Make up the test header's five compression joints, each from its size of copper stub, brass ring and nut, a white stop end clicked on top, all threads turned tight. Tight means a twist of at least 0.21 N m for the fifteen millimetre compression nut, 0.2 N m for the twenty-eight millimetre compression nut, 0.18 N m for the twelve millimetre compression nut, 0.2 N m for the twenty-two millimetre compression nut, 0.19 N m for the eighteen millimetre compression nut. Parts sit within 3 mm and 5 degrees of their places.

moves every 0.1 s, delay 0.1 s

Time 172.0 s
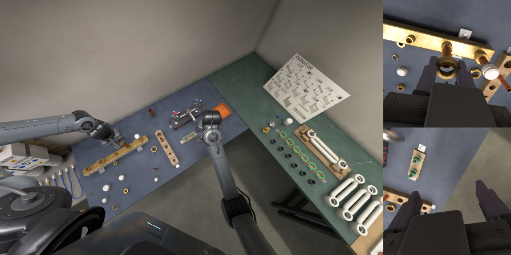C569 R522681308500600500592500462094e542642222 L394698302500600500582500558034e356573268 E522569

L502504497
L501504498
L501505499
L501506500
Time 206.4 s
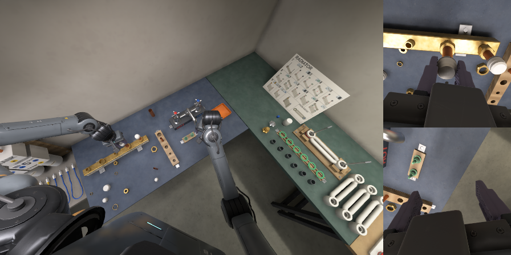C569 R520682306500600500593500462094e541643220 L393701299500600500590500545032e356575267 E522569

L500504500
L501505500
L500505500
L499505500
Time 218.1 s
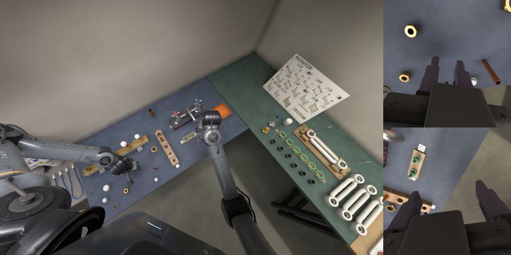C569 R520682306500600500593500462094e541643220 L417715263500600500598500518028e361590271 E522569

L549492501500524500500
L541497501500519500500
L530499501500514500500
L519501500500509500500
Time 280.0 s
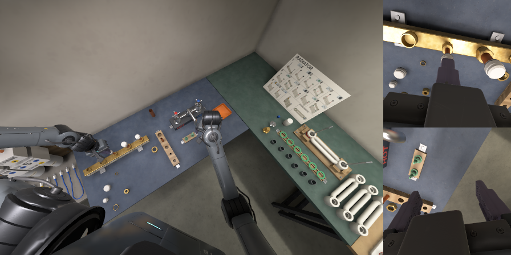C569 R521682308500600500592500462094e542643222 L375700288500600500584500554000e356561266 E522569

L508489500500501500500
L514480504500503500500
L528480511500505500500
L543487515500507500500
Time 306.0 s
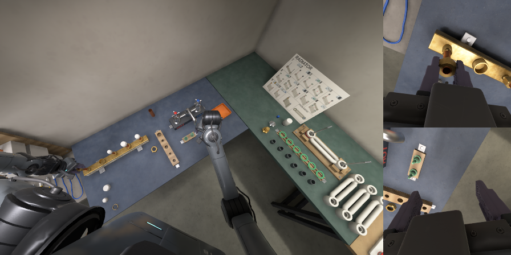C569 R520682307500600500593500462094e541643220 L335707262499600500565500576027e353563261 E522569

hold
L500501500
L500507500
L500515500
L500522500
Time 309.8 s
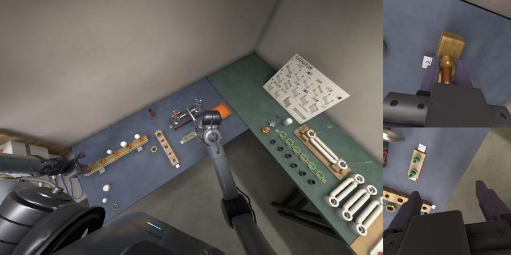C569 R520682307500600500593500462094e541643220 L335719262500600501444499583027e353576260 E522569

L500501499500521501500
hold
hold
hold
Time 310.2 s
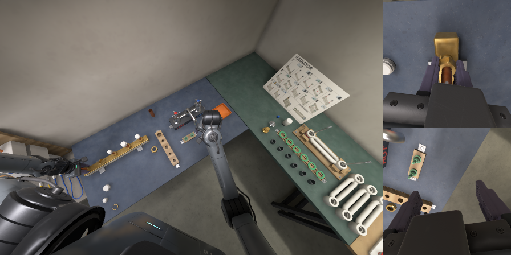C569 R520682307500600500593500462094e541643220 L335719262500600501467499594027e353576260 E522569

L500501500500500500511
hold
hold
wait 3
L500500500500491500500
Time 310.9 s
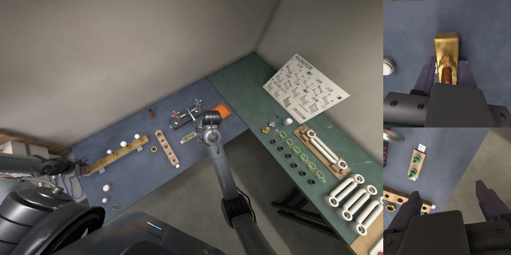C569 R520682307500600500593500462094e541643220 L335720262500600501467499594038e353576260 E522569

L500500499500475500500
L500500499500461500500
L500500500500451500500
L500500500500446500500
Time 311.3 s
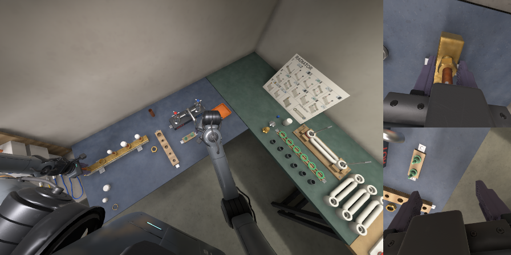C569 R520682307500600500593500462094e541643220 L335720262500600501437499578038e353576260 E522569

L500500500500444500500
L500500500500444500500
L499500500501444500500
L499500500501444500500
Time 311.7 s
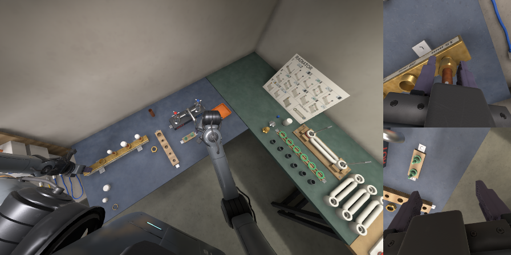C569 R520682307500600500593500462094e541643220 L335720262499600500400499505038e353576260 E522569

L500500500500444499500
L501500500500444499500
L500500500500444500500
L500500500500444500500
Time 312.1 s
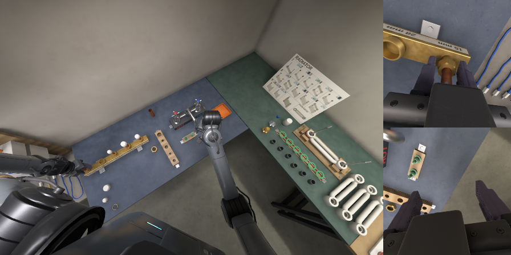C569 R520682307500600500593500462094e541643220 L335720262500600500430500428038e353576260 E522569

L500500500500444500500
L500500500500444500500
L500500500500444500500
L500500500500444500500
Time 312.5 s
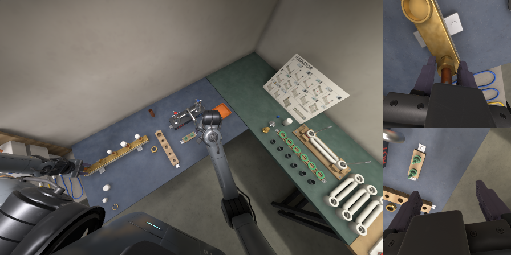C569 R520682307500600500593500462094e541643220 L335720262500600500508500400038e353576260 E522569

L500500500500444500500
L500500500501444500500
L500500500501444500500
L500500500500444499500
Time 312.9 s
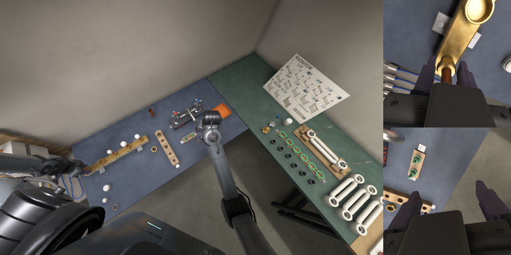C569 R520682307500600500593500462094e541643220 L335720262499600501580501440038e353576260 E522569

L500500500500444499500
L500500500500444500500
L500500500500444500500
L500500500500449500500
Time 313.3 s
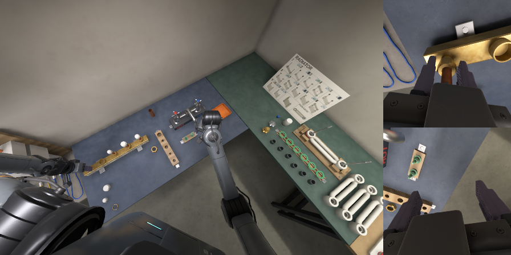C569 R520682307500600500593500462094e541643220 L335720262499600500598500521038e353576260 E522569

L500500500500458500500
L500500500501472500462
L500500500501488500500
hold
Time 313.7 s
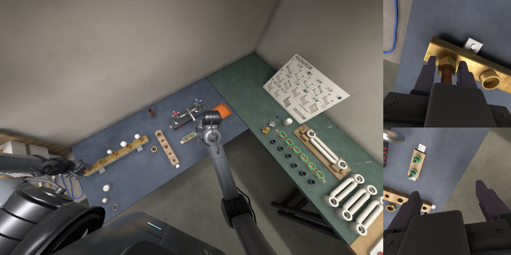C569 R520682307500600500593500462094e541643220 L335720262499600501567500574038e353576260 E522569

hold
hold
hold
hold
hold
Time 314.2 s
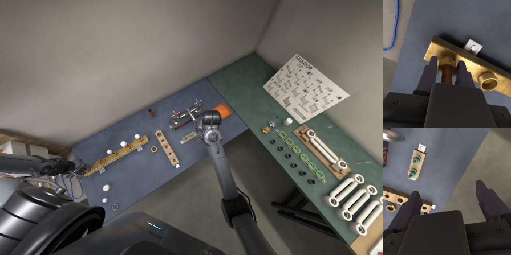C569 R520682307500600500593500462094e541643220 L335720262499600501565500576028e353576260 E522569

hold
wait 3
L500500500499516500500
L500500500499534500500
L500500500500546500500
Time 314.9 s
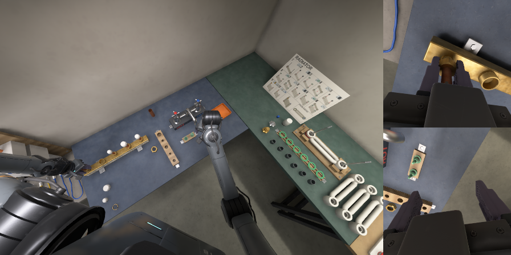C569 R520682307500600500593500462094e541643220 L335720262499600501572500569027e353576260 E522569

L500500500500552500500
L500500500499555500500
L500500500500556501500
L500500500500557501500
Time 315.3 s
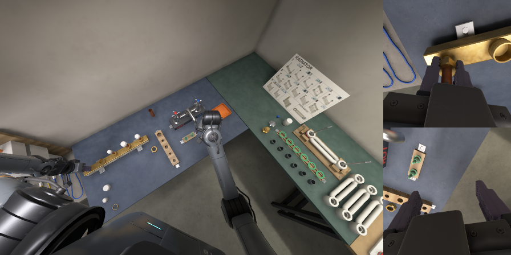C569 R520682307500600500593500462094e541643220 L335720262500600500600500501027e353576260 E522569

L500500500500556501500
L501500500500556501500
L501500500500556501500
L501500500500556501500
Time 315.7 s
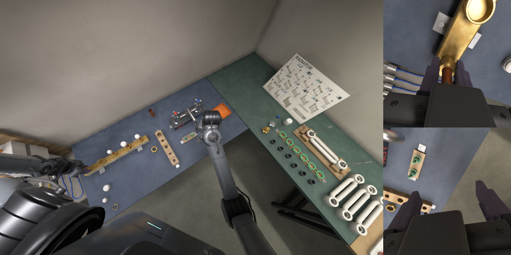C569 R520682307500600500593500462094e541643220 L335720262500600500566500425027e353576260 E522569

L501500500500556501500
L501500500500556500500
L501500500500556500500
L501500499500556500500
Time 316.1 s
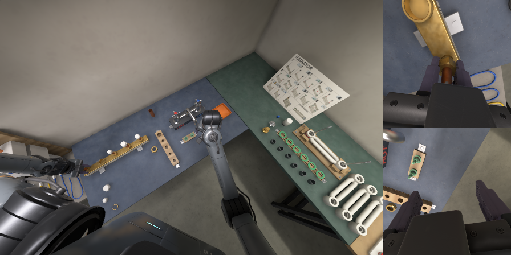C569 R520682307500600500593500462094e541643220 L335720262500600500487500401027e353576260 E522569

L501500499500556500500
L501500499500556501500
L501500499500556501500
L501500499499556500500
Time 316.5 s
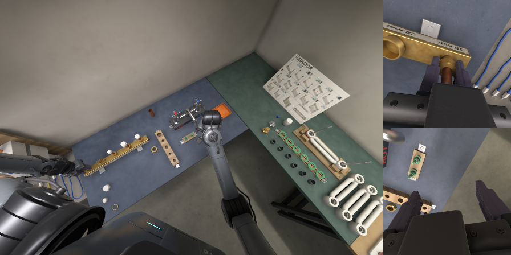C569 R520682307500600500593500462094e541643220 L335720262500600501417500444027e353576260 E522569

L501500499499556500500
L500500499500557500500
L500500499500556501500
L500500499500556501500
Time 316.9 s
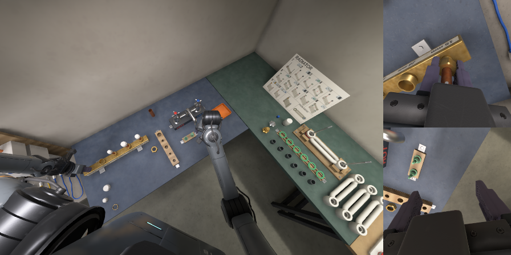C569 R520682307500600500593500462094e541643220 L335720262500600501403500526027e353576259 E522569

L500500499500554501500
L500500499500547501500
L500500499500536501500
L500500499500520501500
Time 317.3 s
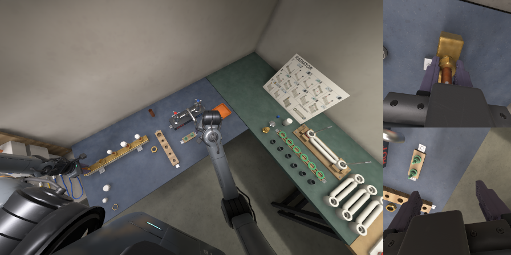C569 R520682307500600500593500462094e541643220 L335720262500600501451499587027e353576259 E522569

hold
L500500499500501500500
hold
hold
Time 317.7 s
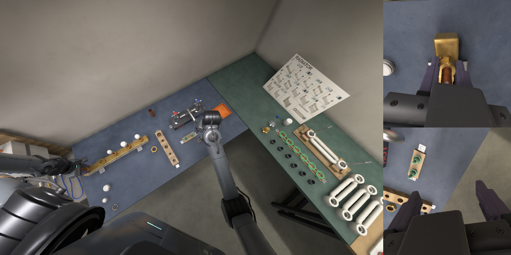C569 R520682307500600500593500462094e541643220 L335720262500600501467499594027e353576259 E522569

L500500499500500500511
hold
hold
hold
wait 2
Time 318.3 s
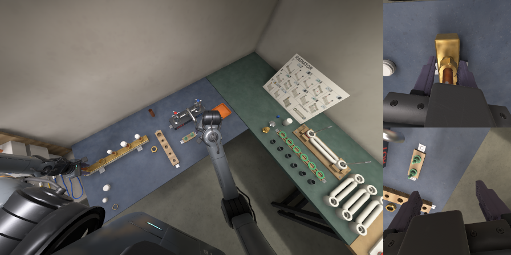C569 R520682306500600500593500462094e541643220 L335720261500600500467500594038e353576260 E522569

L500500501500497500500
L500500501500483500500
L500500501500468500500
L500500500500455500500
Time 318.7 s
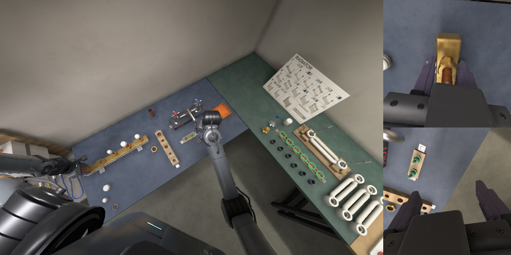C569 R520682307500600500593500462094e541643220 L335720262500600500451500587038e353576260 E522569

L500500500500448500500
L500500500500445500500
L500500500501444500500
L500500500501444500500
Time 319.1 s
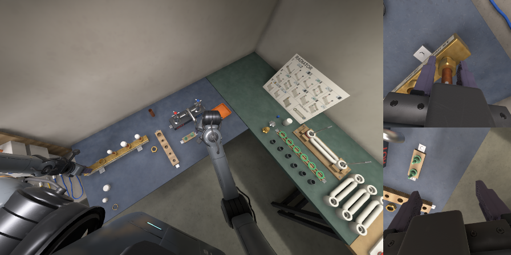C569 R520682307500600500593500462094e541643220 L335720262500600500404500527038e353576260 E522569

L500500500500444500500
L500500500500444500500
L500500500500444500500
L500500500500443499500
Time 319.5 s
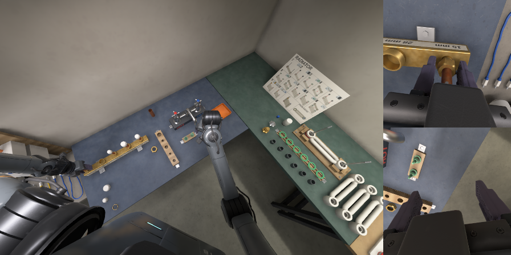C569 R520682307500600500593500462094e541643220 L335720262499600500416500445038e353576259 E522569

L500500500501444500500
L500500500500444500500
L500500500500444500500
L500500500500444500500
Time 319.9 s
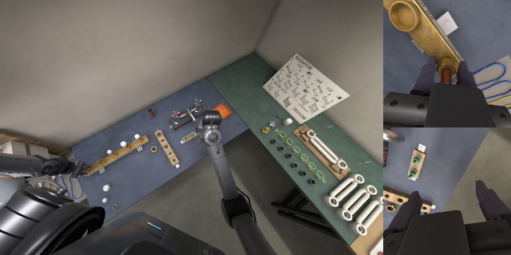C569 R520682307500600500593500462094e541643220 L335720262500600500487500401038e353576259 E522569

L500500500500444500500
L500500500500444500500
L500500500501444500500
L500500500501444500500
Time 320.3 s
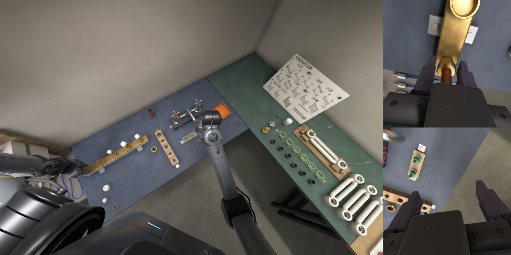C569 R520682307500600500593500462094e541643220 L335720262499600500566501425038e353576259 E522569

L500500500500444499500
L500500500500444499500
L500500500500444500500
L500500500500444500500
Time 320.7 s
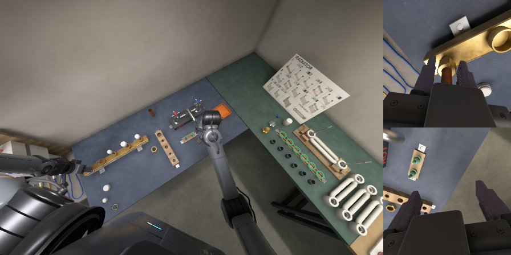C569 R520682307500600500593500462094e541643220 L335720262500600500600500500038e353576259 E522569

L500500500500446500500
L500500500500454500500
L500500500501464500462
L500500500501480500500
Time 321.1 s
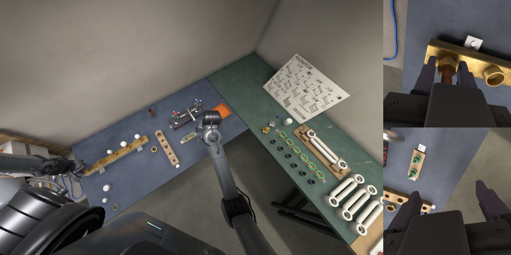C569 R520682307500600500593500462094e541643220 L335720262499600500573500568038e353576259 E522569

hold
hold
hold
hold
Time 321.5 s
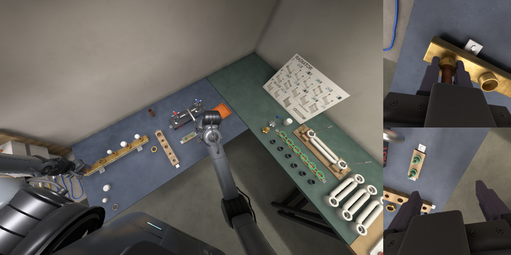C569 R520682307500600500593500462094e541643220 L335720262499600501565500576028e353576259 E522569

hold
hold
L500500500500516500500
L500500500499534500500
L500500500499546500500
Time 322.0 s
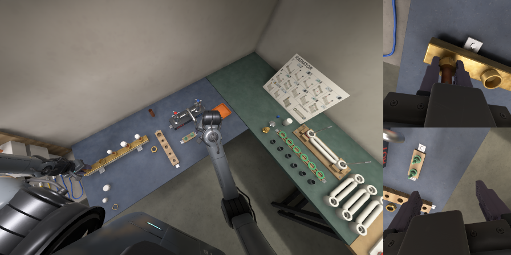C569 R520682307500600500593500462094e541643220 L335720262499600501577500563027e353576259 E522569

L500500500500552500500
L500500500500555500500
L500500500500556501500
L500500500500556501500
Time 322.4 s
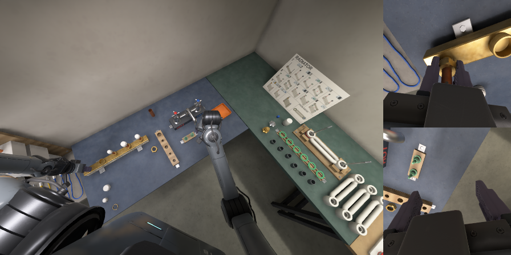C569 R520682307500600500593500462094e541643220 L335720262500600501599500490027e353577259 E522569

L500500500500556501500
L500500500500556501500
L501500500500556501500
L501500500500556501500
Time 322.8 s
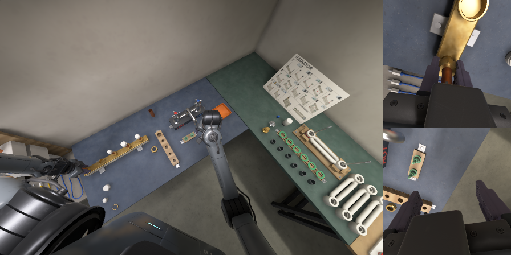C569 R520682307500600500593500462094e541643220 L335720262500600500558500418027e353577259 E522569

L501500500500556501500
L501500500500556501500
L501500500500556500500
L501500499500556500500
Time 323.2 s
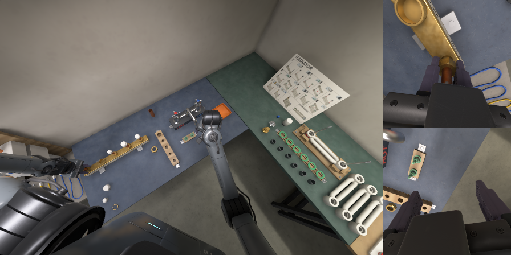C569 R520682307500600500593500462094e541643220 L335720262500600500477500403027e353577259 E522569

L501500499500556500500
L501500499500557500500
L501500499500556500500
L501500499500556501500
